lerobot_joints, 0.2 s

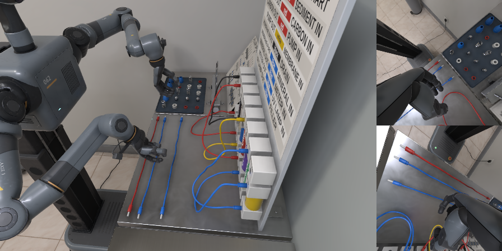R joints 18 55 -42 140 31 -76 -95, 502 -134 150, 91 0 -41, -37 42 -82, 20, tips 17 22 108, 26 73 109, 6 44 75, -13 40 67. L joints 56 83 -53 140 81 -84 -111, 491 213 223, 74 0 -67, 67 -2 74, 29, tips 17 -24 124, 26 -70 125, 6 -70 125, -15 -70 121. Torso joints 768. Base. Camera 663 -668 791, -10 74 -67, 99 10 -3
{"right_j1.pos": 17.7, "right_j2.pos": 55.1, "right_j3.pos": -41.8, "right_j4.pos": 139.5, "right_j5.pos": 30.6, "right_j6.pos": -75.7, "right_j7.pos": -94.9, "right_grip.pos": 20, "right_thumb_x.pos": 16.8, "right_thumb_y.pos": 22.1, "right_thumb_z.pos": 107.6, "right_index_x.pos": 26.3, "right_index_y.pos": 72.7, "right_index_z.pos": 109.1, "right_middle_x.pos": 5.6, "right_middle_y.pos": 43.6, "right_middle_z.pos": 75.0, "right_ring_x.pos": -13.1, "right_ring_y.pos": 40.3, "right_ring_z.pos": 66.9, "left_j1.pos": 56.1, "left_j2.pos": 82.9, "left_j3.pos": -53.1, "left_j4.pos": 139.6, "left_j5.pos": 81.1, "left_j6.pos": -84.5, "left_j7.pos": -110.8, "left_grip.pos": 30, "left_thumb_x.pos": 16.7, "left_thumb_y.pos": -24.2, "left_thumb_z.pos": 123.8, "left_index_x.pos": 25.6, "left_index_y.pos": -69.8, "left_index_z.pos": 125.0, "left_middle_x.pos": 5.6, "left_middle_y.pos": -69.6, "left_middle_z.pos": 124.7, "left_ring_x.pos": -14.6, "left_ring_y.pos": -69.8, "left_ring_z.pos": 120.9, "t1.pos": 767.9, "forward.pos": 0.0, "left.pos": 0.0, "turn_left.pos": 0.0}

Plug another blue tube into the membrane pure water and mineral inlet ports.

{"right_j1.pos": 16.1, "right_j2.pos": 49.8, "right_j3.pos": -39.7, "right_j4.pos": 140.5, "right_j5.pos": 26.5, "right_j6.pos": -79.9, "right_j7.pos": -80.3, "right_grip.pos": 16, "right_thumb_x.pos": 16.9, "right_thumb_y.pos": 23.1, "right_thumb_z.pos": 107.7, "right_index_x.pos": 25.3, "right_index_y.pos": 67.7, "right_index_z.pos": 109.1, "right_middle_x.pos": 5.6, "right_middle_y.pos": 43.6, "right_middle_z.pos": 74.9, "right_ring_x.pos": -12.8, "right_ring_y.pos": 40.0, "right_ring_z.pos": 67.1, "left_j1.pos": 56.1, "left_j2.pos": 81.6, "left_j3.pos": -52.8, "left_j4.pos": 138.4, "left_j5.pos": 83.7, "left_j6.pos": -84.4, "left_j7.pos": -108.1, "left_grip.pos": 31, "left_thumb_x.pos": 16.5, "left_thumb_y.pos": -23.8, "left_thumb_z.pos": 123.0, "left_index_x.pos": 26.0, "left_index_y.pos": -70.6, "left_index_z.pos": 124.9, "left_middle_x.pos": 5.6, "left_middle_y.pos": -70.0, "left_middle_z.pos": 124.8, "left_ring_x.pos": -14.5, "left_ring_y.pos": -70.6, "left_ring_z.pos": 121.3, "t1.pos": 767.9, "forward.pos": -0.2, "left.pos": 0.0, "turn_left.pos": 0.0}
